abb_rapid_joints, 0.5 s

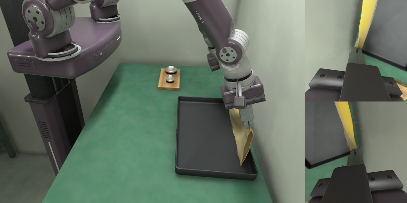R joints 6 56 0 84 14 20 -115, 620 -227 156, 35 5 -94, 93 11 35, 2. L joints -23 38 40 59 -34 23 -31, 589 16 149, 43 6 -90, -90 -10 -43, 2. Torso joints 833. Base. Camera 481 -766 552, -19 81 -55, 98 22 -1
T_ROB_R: MoveAbsJ [5.7,56.5,-0.4,84.5,13.8,19.7,-114.6], vmax, fine, tool0;
T_ROB_R: g_MoveTo 2.3;
T_ROB_L: MoveAbsJ [-23.2,38.3,40.1,59.4,-33.9,23.4,-31.4], vmax, fine, tool0;
T_ROB_L: g_MoveTo 2.3;
Set_torso [832.8];
Set_base [0.0,0.0,0.0];

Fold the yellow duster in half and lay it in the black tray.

T_ROB_R: MoveAbsJ [6.8,53.6,4.8,90.3,24.5,12.1,-126.6], vmax, fine, tool0;
T_ROB_R: g_MoveTo 0.0;
T_ROB_L: MoveAbsJ [-25.5,33.9,49.6,59.5,-43.3,20.2,-19.4], vmax, fine, tool0;
T_ROB_L: g_MoveTo 0.0;
Set_base [-0.2,0.0,0.0];
